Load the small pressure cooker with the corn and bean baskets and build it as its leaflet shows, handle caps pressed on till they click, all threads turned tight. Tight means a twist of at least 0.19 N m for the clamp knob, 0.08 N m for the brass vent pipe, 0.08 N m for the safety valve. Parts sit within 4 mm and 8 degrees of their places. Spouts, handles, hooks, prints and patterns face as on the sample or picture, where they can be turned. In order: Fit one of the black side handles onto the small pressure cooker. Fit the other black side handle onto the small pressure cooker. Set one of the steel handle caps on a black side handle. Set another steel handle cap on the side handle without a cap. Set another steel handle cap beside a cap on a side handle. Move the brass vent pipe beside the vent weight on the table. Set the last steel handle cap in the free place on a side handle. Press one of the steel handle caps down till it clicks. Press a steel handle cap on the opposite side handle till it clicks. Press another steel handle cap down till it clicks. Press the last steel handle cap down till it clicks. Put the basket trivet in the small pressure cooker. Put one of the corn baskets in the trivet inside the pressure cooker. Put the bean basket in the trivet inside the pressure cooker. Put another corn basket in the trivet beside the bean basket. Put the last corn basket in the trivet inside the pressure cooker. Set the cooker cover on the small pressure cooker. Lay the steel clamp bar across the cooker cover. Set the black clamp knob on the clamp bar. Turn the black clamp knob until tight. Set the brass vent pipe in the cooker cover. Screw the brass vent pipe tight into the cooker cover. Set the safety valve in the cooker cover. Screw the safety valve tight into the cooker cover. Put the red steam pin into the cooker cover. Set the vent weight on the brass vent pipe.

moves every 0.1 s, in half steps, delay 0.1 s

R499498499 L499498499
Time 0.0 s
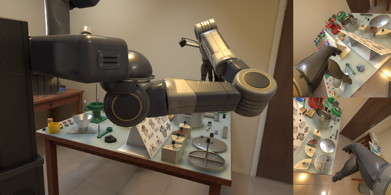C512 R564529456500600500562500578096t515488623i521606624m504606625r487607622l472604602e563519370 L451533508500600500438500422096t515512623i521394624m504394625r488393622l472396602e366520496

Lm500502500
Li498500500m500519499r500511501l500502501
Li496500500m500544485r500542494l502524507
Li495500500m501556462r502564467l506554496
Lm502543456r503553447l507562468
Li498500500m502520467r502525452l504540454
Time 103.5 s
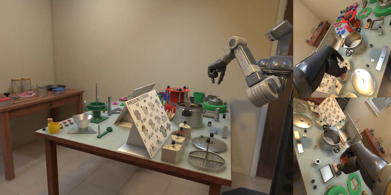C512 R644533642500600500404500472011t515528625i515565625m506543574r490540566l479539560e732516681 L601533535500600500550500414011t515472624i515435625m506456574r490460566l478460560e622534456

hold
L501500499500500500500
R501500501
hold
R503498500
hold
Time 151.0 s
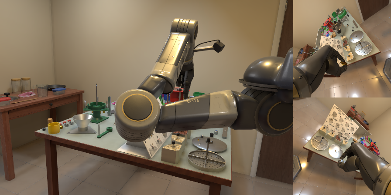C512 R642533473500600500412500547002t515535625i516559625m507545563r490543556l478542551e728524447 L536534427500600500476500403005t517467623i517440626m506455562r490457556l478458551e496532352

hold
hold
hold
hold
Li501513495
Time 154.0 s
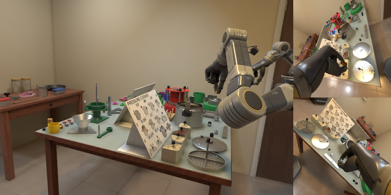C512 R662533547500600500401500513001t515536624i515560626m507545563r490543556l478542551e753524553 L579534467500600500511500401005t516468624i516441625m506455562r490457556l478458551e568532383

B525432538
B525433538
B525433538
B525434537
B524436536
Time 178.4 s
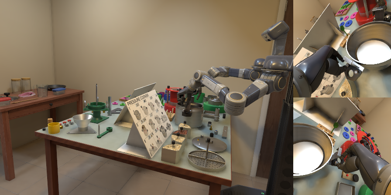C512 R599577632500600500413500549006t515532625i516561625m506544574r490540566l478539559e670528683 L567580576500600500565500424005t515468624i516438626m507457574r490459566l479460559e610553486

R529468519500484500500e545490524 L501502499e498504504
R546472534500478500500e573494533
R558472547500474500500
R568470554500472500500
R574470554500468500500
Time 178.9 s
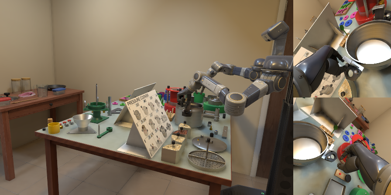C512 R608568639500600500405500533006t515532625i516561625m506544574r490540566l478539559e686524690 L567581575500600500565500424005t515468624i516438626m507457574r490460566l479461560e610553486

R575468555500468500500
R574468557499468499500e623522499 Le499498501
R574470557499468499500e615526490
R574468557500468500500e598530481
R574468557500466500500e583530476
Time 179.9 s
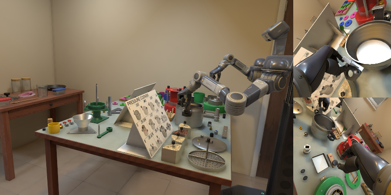C512 R647551670499600499403499474006t515532625i516561625m506544574r490540566l478539559e739539686 L567581576500600500565500424005t515468624i516438626m507457574r490460566l479461560e610553486

R513494507500494497500
hold
R500500497500500500500
hold
R503498497
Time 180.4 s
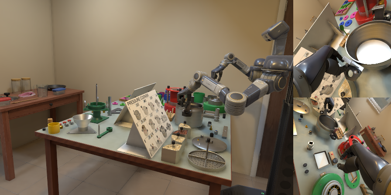C512 R651550673500600500405500469006t515532625i516561625m506544574r490540566l478539559e740539685 L567581576500600500565500424005t515468624i516438626m507457574r490460566l479461560e610553486

Lt500504501i500495501m499500504
Lt500517502i499481502m499497519
Lt500532502i502470502m498476542
Lt500538498i504466498m497453546
Lt500530496i507473496m500442531
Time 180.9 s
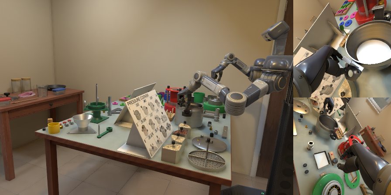C512 R651549673500600500405500469006t515532625i516561625m506544574r490540566l478539559e740539685 L567581576500600500565500424030t515482627i515421628m505454594r490460566l479461560e610553486

Li507485496m502464511
Lm503478500
hold
hold
Lm500498500
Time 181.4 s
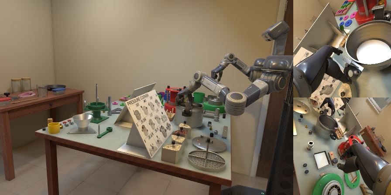C512 R651549673500600500405500469006t515532625i516561625m506544574r490540566l478539559e740539685 L567581576500600500565500424096t515512623i523398626m506395625r490460566l479461560e610553486

hold
hold
L503500486t500490502i500503500m500506501
L504498469t500483502i500509500m500513501
L505498445500498500500t500485501m500512500
L509498425t500489500m500511500
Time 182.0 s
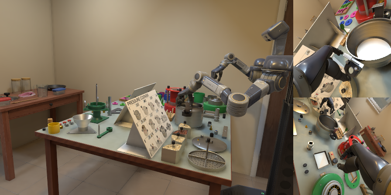C512 R651549673500600500405500469006t515532625i516561625m506544574r490540566l478539559e740539685 L567581571500600500565500424082t515500625i523405627m506402626r490460566l479461560e612554483

L511498410500498500500t500491500i500506499m500511500
L509496400500496500500t500488500i500510500m500512500e555510442
L508498398t500488500i500511500m500512500e561506442
L509498400499498499500t500490500i500511500m500512500
L511498398499496499500t500492500i500511500m500512500
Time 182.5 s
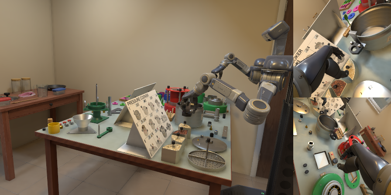C512 R651549673500600500405500469006t515532625i516561625m506544574r490540566l478539559e740539685 L569581545500600500567500426051t515484625i523418626m506420626r490460566l479461560e626557468

L511498398t500493500i500512500m500506500
L509496400500498500500t500497500i500506500m500505500e562506466
L508496398500496500500t500500499m500502499e559502469
L508498398t501495499i500503499m500505499r500500499l500499499e556502474
L509498400500496500500t500500499i500502500m500501500r499500500e551502481
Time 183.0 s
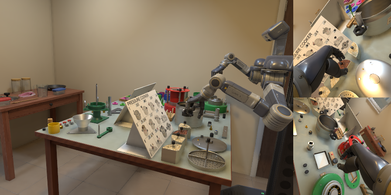C512 R651549673500600500405500469006t515532625i516561625m506544574r490540566l478539559e740539685 L572580514499600500570500428033t515477624i523429626m506430625r490460566l479461560e648560456

L511498398t500496499i500503499m500502499r500500499e548500484
L511496398499496499500t500501500i501500500m500499500r500500501l501500500e543498487
L509496400i500499500e536494488
L508498401500498500500t500501501e531492489
L509498405500496500500
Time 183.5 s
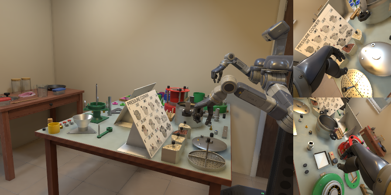C512 R651549673500600500405500469006t515532625i516561625m506544574r490540566l478539559e740539685 L574579489500600500572500430030t515476624i524431625m506431625r490460566l479461559e658560453

L510498415
L507498435
L505498453500498500500
L504506466
L503514475
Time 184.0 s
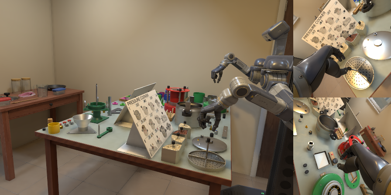C512 R651549673500600500405500469006t515532625i516561625m506544574r490540566l478539559e740539685 L576579470500600500574500432030t515476625i523430625m506431625r490460566l479461559e663559452

L503520486
L503522494
L503514500e506502500
hold
hold
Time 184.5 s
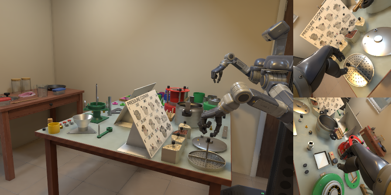C512 R651549673500600500405500469006t515532625i516561625m506544574r490540566l478539559e740539685 L576584467500600500574500432030t515476625i523430625m506431625r490460566l479461559e664561452

hold
L501506501
L501516504
L503528506
L503536503
L503530500
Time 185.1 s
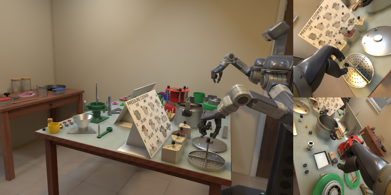C512 R651549673500600500405500469006t515532625i516561625m506544574r490540566l478539559e740539685 L576588468500600500574500432030t515476625i523430625m506431625r490460566l479461559e665562453

L503520500
L503510500
hold
hold
hold
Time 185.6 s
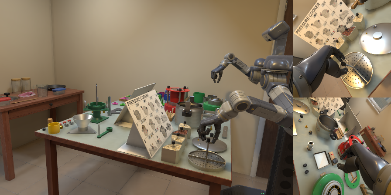C512 R651549673500600500405500469006t515532625i516561625m506544574r490540566l478539559e740539685 L576593468500600500574500432030t515476625i523430625m506431625r490460566l479461559e666565455

Lt500494500i500505500m500504500
hold
Li500505500m500504500
Lt500495500i500505500m500504500
Lt500496500i500505500m500504500
Lt500495500i500505500m500504500
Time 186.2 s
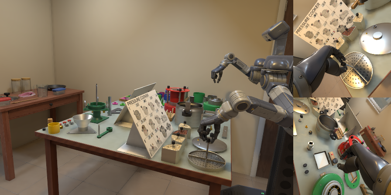C512 R651549673500600500405500469006t515532625i516561625m506544574r490540566l478539559e740539685 L576593468500600500574500432018t515469625i523437626m506436625r490460566l479461559e666565455

Lt500495500i500505500m500504500
Lt500500499i500505500m500504501
Lt500501500i500506500m500504501
Lt500495499i500502499m500501499r500500499
Lt501488497i499502498m500502498r500500498l500500499
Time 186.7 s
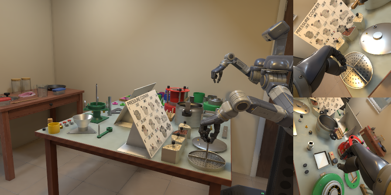C512 R651549673500600500405500469006t515532625i516561625m506544574r490540566l478539559e740539685 L576593469500600500574500432011t515468625i524444626m506441626r490460566l479461559e666565455

Lt501482495i499503498m500503497r500500497l500500497
Li499506498m499506497r500500497
Lr500500497
Lm499508497r500500497l501499498
Lr500500497l501499498
Lr500500497l501499498
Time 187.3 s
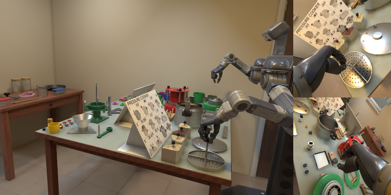C512 R651549673500600500405500469006t515532625i516561625m506544574r490540566l478539559e740539685 L576593468500600500574500432007t515463624i524443625m506440625r490460562l479460556e666565455

L501492499r500500497l500500498
L501480499
L501456501r500499497l500500498
L501430501e489460480
L501410501e484448477
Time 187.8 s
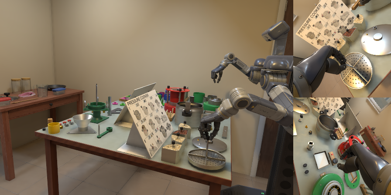C512 R651549673500600500405500469006t515532625i516561625m506544574r490540566l478539559e740539685 L576588468500600500574500432007t515463624i524444625m505440625r490460558l479460553e665563454

L503400500500498500500m500508496r499499499l500499499e481446480
L503396500e479442481
L503396500e476440484
L503398509r500498499e475442488
L502402523e475440491
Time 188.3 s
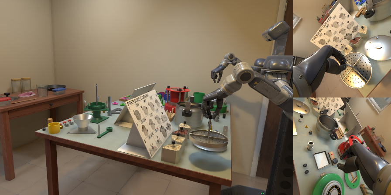C512 R651549673500600500405500469006t515532625i516561625m506544574r490540566l478539559e740539685 L576559469500600500574500433007t515463624i524444625m505440625r490458556l478459551e658545447

L505416545500498500500e476448495
L507434568e477464499
L508456586e473476504
L506476596e476480504
L506486599
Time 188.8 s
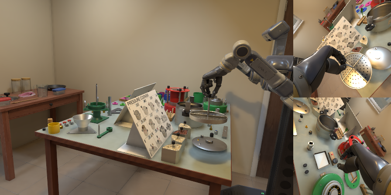C512 R651549673500600500405500469006t515532625i516561625m506544574r490540566l478539559e740539685 L577541483500600500575500434007t515463624i524444625m505440625r490457556l478459551e653536447

L508490601501498499500
L509490602
L509490602e459472515
L509488602t502488495i498506497
R503500500 L509488602
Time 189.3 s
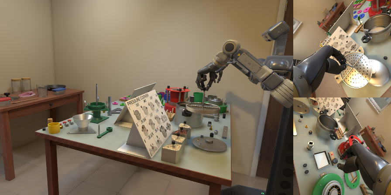C512 R651549673500600500405500469006t515532625i516561625m506544574r490540566l478539559e740539685 L578539512501600500575499434007t515463624i524444625m505440625r490457556l478459551e643531450

L506490602
L506490602501498501500e443458538
L508490601e447454540
L509488599
L509488602e432472565
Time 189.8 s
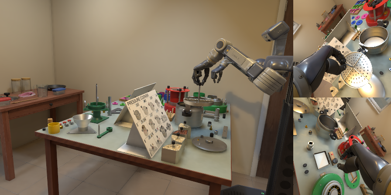C512 R651549673500600500405500469006t515532625i516561625m506544574r490540566l478539559e740539685 L580536540500600500576499435007t516463624i523444625m505440625r490457556l478459551e628520459

L508490601e419502586
L508490601500498500500e423508590
L508490601
L509490599t500488496i499506498
L509488599
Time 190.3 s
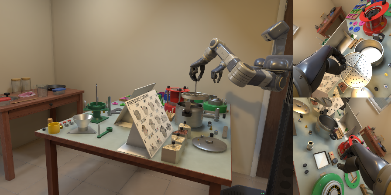C512 R650550673500600500405500469006t515532625i516561625m506544574r490540566l478539559e740539685 L581534572501600499576499436007t516463624i523444625m505440625r490457556l478459551e606514486

L509492596e473470584
L508500592e480474583
L505518584501498501500e483492575
L504544571e484514562
L505566548e488526537
